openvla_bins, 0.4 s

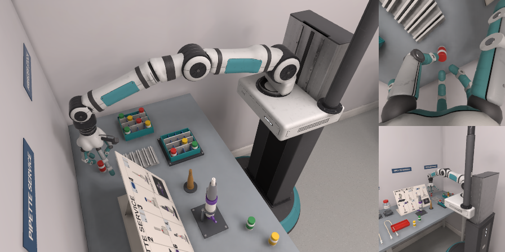R -362 122 1079, 0 71 71, -92 27 -28, 33, tips 0 -24 147, 112 -36 130, 14 20 146, -14 20 146, -113 -36 129. Base. Camera 947, 0 -71 -71

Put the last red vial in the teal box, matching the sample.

127 146 145 128 128 128 40 128 132 128 128 128 128 126 125 128 130 125 128 128 128 128 128 128 128
